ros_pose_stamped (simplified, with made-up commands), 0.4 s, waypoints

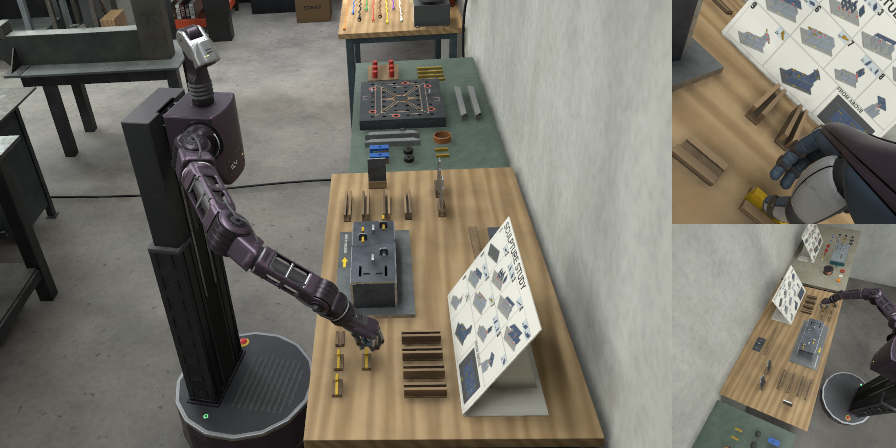R 575 -398 49, 0 0 -100, 98 19 0, 13, tips 13 26 105, 20 52 105, 5 52 105, -8 33 55, -18 33 50. Base. Camera 882 -1595 1246, -24 80 -56, 97 24 -7
pose: {position: {x: 0.5754, y: -0.3984, z: 0.0489}, orientation: {x: -0.635, y: -0.772, z: -0.001, w: 0.001}}
gripper: {position: 0.0134}
thumb: {thumb_x: 0.0126, thumb_y: 0.0262, thumb_z: 0.1046}
index: {index_x: 0.0198, index_y: 0.0520, index_z: 0.1051}
middle: {middle_x: 0.0054, middle_y: 0.0522, middle_z: 0.1052}
ring: {ring_x: -0.0079, ring_y: 0.0335, ring_z: 0.0550}
little: {little_x: -0.0179, little_y: 0.0330, little_z: 0.0502}
base: {forward: 0.0000, left: 0.0000, turn_left: 0.000}

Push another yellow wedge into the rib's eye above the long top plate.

pose: {position: {x: 0.5729, y: -0.3981, z: 0.0313}, orientation: {x: -0.635, y: -0.772, z: 0.003, w: 0.001}}
gripper: {position: 0.0173}
thumb: {thumb_x: 0.0126, thumb_y: 0.0242, thumb_z: 0.1046}
index: {index_x: 0.0198, index_y: 0.0540, index_z: 0.1051}
middle: {middle_x: 0.0054, middle_y: 0.0542, middle_z: 0.1052}
little: {little_x: -0.0178, little_y: 0.0331, little_z: 0.0502}
base: {forward: 0.0002, left: -0.0001, turn_left: 0.000}
